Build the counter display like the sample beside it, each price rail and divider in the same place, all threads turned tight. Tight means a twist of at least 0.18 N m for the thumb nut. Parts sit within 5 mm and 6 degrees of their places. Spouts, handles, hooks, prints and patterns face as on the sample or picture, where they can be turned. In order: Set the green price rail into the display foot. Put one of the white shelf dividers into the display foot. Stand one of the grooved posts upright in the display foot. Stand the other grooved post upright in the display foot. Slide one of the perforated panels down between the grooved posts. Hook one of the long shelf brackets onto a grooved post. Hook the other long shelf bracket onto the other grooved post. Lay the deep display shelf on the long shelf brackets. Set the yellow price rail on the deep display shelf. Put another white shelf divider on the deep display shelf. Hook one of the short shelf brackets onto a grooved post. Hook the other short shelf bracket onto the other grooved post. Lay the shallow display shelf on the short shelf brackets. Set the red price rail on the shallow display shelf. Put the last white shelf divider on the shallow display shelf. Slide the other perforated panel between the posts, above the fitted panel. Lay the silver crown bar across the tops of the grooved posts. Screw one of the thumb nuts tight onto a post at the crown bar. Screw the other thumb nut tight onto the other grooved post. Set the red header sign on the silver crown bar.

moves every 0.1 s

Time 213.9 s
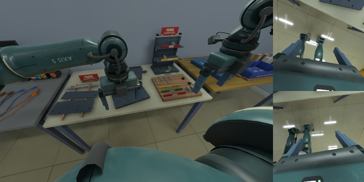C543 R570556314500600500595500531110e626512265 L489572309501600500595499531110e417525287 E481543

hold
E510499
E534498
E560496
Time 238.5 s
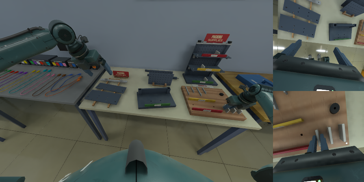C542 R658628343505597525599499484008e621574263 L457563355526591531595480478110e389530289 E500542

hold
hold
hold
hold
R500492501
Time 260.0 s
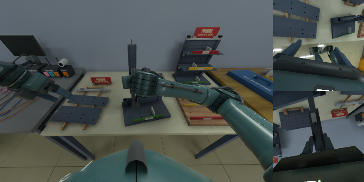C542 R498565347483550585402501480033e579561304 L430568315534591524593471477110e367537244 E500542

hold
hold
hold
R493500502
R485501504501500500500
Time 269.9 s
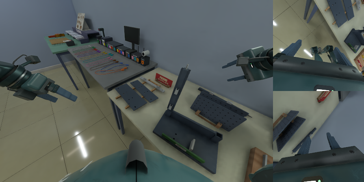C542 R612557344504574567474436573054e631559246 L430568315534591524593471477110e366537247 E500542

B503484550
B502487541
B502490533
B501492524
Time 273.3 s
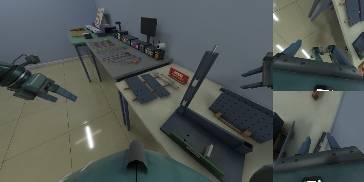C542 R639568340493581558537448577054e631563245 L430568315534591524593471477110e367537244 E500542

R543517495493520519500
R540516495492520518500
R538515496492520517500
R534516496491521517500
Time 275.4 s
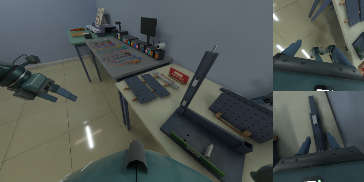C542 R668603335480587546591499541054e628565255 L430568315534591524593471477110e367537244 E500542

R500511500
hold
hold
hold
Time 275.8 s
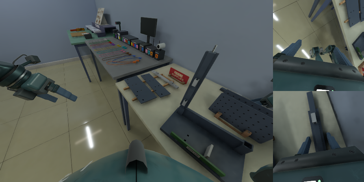C542 R668606335480587546591499541054e628566255 L430568315534591524593471477110e367537244 E500542

R500500500500500500460
R500500500500500500460
R500500500500500500460
R500500500500500500460
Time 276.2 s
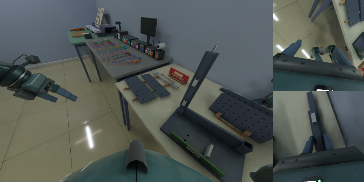C542 R668606335480587546591499541033e628566255 L430568315534591524593471477110e367537244 E500542

hold
hold
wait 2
R500491500500500499500
R499481499500499498500
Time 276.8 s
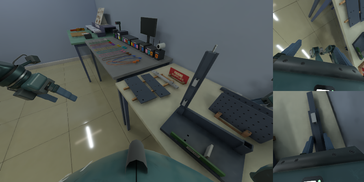C542 R668603335481587546591499541033e628565255 L430568315534591524593471477110e367537244 E500542

R492469498502497494500
R484462497504494490500
R477458495505491486500
R472457493505489484500e506498475
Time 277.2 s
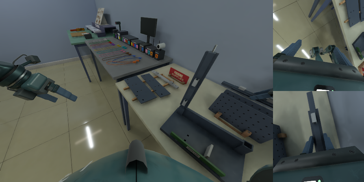C542 R660587334491587549585481549033e631564246 L430568315534591524593471477110e367537244 E500542

R468458492505488484500
R467459490504488484500
R468460488503487483500
R467461486502486483500
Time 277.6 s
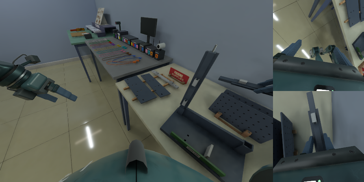C542 R646569329504585553567458562033e632563239 L430568315534591524593471477110e367537244 E500542

R467462485501485483500
R467462484500484483500
R466463483499484484500
R465463483497484484500
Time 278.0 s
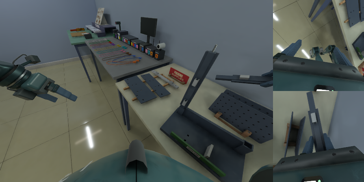C542 R631552323512583554538446575033e634557237 L430568315534591524593471477110e367537244 E500542

R465464483496484484500
R465464484496484484500
R467468486496486485500
R471471489496488487500
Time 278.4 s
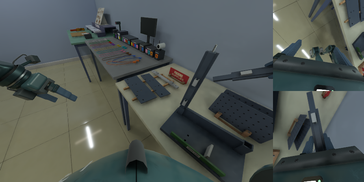C542 R616537317521583552508446584033e636537235 L430568315534591524593471477110e367537244 E500542

R479479492497491490500
R486486495498494494500
R493492498500497497500
R498497500500499499500
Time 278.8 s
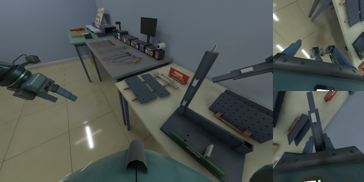C542 R611532315523582552497447585033e635524233 L430568315534591524593471477110e367537244 E500542

R501499500
hold
B500500499
B498499492
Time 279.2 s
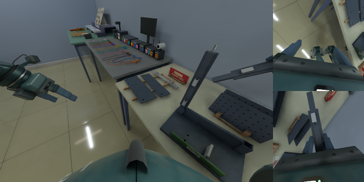C542 R611532315523582552497448585033e635524233 L430568315534591524593471477110e367537244 E500542

B493498479
B488497464
B484496450
B481495440
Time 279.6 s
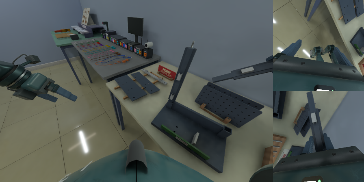C542 R611532315523582552497448585033e634524237 L430568315534591524593471477110e366537242 E500542

B479494433
B478494429
B478494428
B478495431
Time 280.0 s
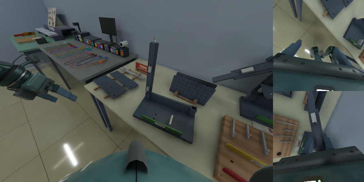C542 R611532315523582552497447585033e634525238 L430568315534591524593471477110e366537242 E500542

B480495438
B484496447
B488496459
B492498474
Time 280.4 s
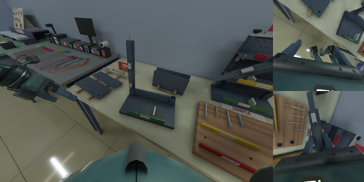C542 R611532315523582552497447585033e634525235 L430568315534591524593471477110e366537243 E500542

B496499489
hold
hold
hold
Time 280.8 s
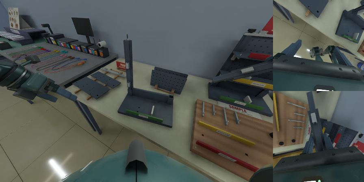C542 R611532315523582552497448585033e635524233 L430568315534591524593471477110e367537244 E500542

hold
hold
R500497500 L500498500
R500493500e500493500 L500494500e500494500
R500488500e500489500 L500489500e500487500
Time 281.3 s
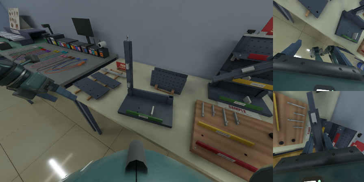C542 R611532315523582552497448585033e635525233 L430568315534591524593471477110e367538244 E500542

R500485500e500485500 L500484500e500483500
R500481500e500481500 L500480500e500482500
R499476500e499476499 L500476500e500480501
R499474499e499474499 L500476500e500480501
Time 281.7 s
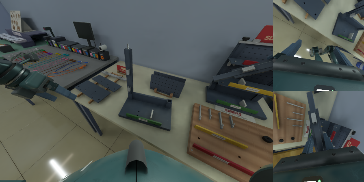C542 R611531315523582552497448585033e634524233 L430566315534591524593471477110e367538244 E500542

R500477499e500478499 L500479500e500480501
R501480500e500480500 L500481500e500480500
R500481500e500481500 L500480500e500479499
R500479500e500480500 L500479500e500479500
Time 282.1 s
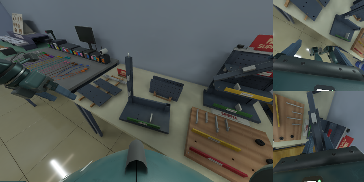C542 R611530315523582552497448585033e634524233 L430566315534591524593471477110e367538244 E500542

R500480500e500480500 L500480500e500480500
R500480500e500479500 L500480500e500481500
R500480500e500480500 L500481500e500480500
R500478500e500479501 L500480500e500479500
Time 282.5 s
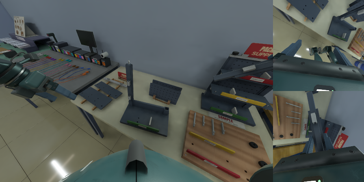C542 R611530315523582552497448585033e634524233 L430566315534591524593471477110e367538245 E500542

R500478500e500478501 L499478500e500479500
R500478500e500478500 L499478500e500479500
R500478500e500478500 L500479500e500478500
R500478500e500478500 L500478500e500477500
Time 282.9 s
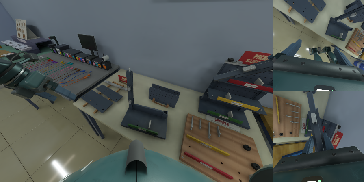C542 R611530315523582552497448585033e634524233 L430566315534591524593471477110e367538244 E500542

R500479500e500479500 L500479500e500477499
R499478500e500478500 L500479499e500478499
R499477500e500478500 L500478500e500479500
R500478499e500479500 L500478500e500479501
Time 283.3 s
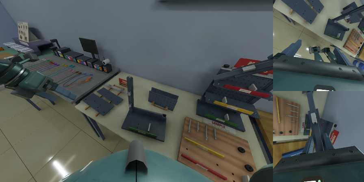C542 R611530315523582552497448585033e634524233 L430566315534591524593471477110e367538244 E500542

R500479500e500479500 L500479500e500479500
R500479500e500479500 L500479500e500479500
R500479500e500479500 L500480500e500479500
R500481500e501482500 L500482500e500479499
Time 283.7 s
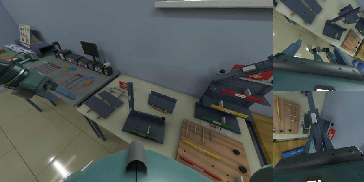C542 R611531315523582552497448585033e634524233 L430566315534591524593471477110e367538244 E500542

R500486500e501487501 L500487500e500480498
R500492500 L500492500e500487498
L500496500
R500498500
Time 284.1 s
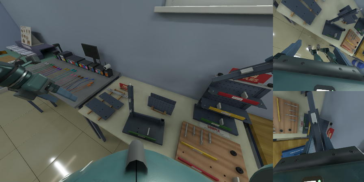C542 R611533315523582552497448585033e635525233 L430568315534591524593471477110e367537244 E500542

hold
hold
hold
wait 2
Re499495497
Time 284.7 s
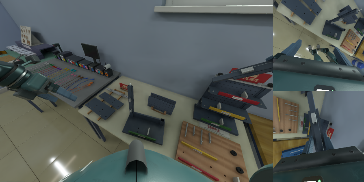C542 R611532315523582552497448585033e635524233 L430568315534591524593471477110e367537244 E500542

Re499493494
R499503501501498499500
R498511503501495497500
R497520508502492494500
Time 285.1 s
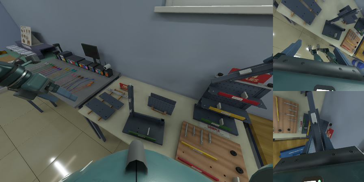C542 R611534316523581553493447585033e635526233 L430568315534591524593471477110e367537244 E500542

R494530513504488492500
R491538517506485490500
R488542520507484489500e496562514
R485544520507486490500e493549505
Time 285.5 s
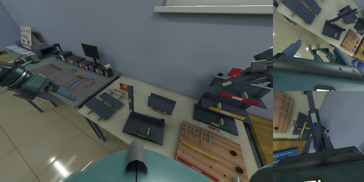C542 R607550323523574564468444576033e635548238 L430568315534591524593471477110e367537244 E500542

R482543520506488491500e495530498
R479542520504490491500e498514500
R475540519503491491500e497511509
R472538518503491491500e492522517 L500500500
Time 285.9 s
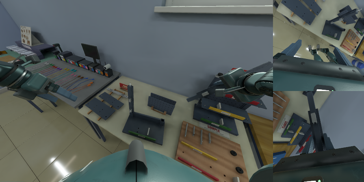C542 R598570332522566571448446566033e633557240 L430568315534591524593471477110e367537244 E500542

R468536516502491490500e486535523
R464534513501491488500e480540526
R461531509501490486500e476539525
R458528506501490484500e474535525
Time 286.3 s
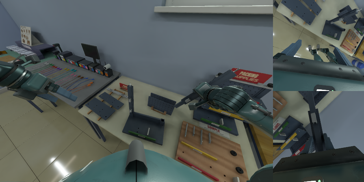C542 R583585338523561576430456557033e625574250 L430568315534591524593471477110e367537244 E500542

R456525502500489483500e472531525
R455523500499489482500
R455523498499488481500
R458523496499489481500
